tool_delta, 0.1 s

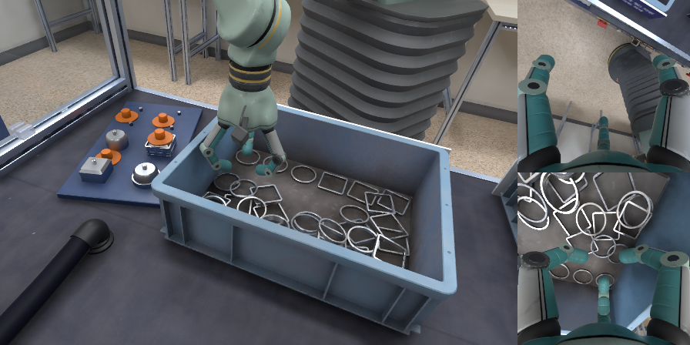R 1 366 442, 0 100 -4, -81 2 58, 48, tips 0 -32 133, 28 16 133, -28 16 133. L 703 65 607, 0 100 0, -83 0 -56, 142, tips 0 82 147, 71 -41 147, -71 -41 147. Base. Camera 443, 5 65 76, 100 -7 0

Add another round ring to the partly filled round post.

R500501509500500500501t500499500i501500500m500500500 L500499500500500500500 B500500500
